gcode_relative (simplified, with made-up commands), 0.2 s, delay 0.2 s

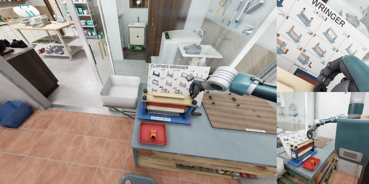R 562 -253 204, 0 0 -100, 100 -10 0, 29, tips 15 25 124, 23 69 126, 6 69 126, -10 41 66, -21 40 59. Base. Camera 132 6 623, 69 10 -72, 14 -99 0

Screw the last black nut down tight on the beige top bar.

G91 G1 X0.4 Y-0.2 Z0.0 A0.2 B0.1 C15.0 S29.6
